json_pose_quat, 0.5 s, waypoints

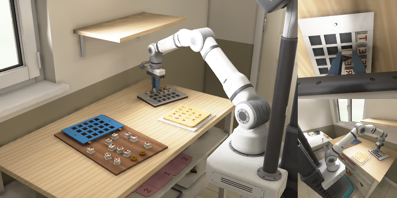R 692 -241 59, 0 0 -100, 94 -34 0, 22. Base. Camera -370 1370 834, 52 -76 -40, -82 -57 0
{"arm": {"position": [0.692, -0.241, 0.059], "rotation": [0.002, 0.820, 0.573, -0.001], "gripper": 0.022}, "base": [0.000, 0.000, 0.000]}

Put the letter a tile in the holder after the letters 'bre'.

{"arm": {"position": [0.692, -0.241, 0.036], "gripper": 0.000}}
